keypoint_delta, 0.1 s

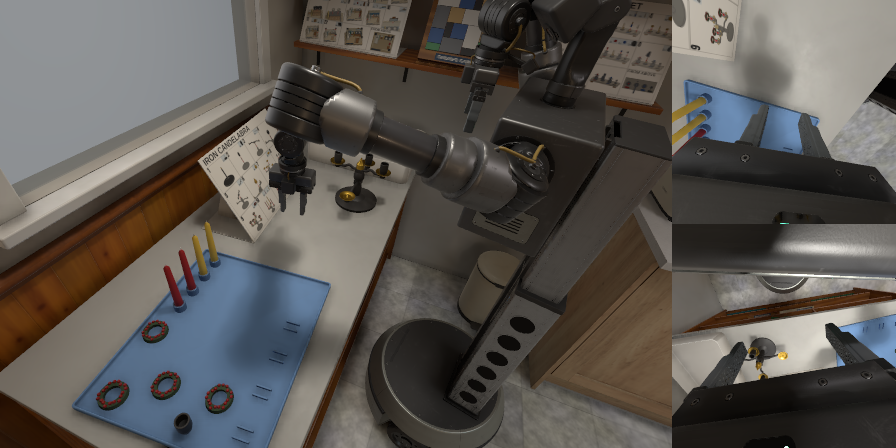R 344 304 788, 0 100 0, -30 0 -95, 110. L -74 572 737, 0 100 1, 98 0 -20, 43. Base. Camera 766, 5 64 77, 100 -8 0

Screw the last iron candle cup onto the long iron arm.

R500500500 L471510461500500510498500490 B500500500
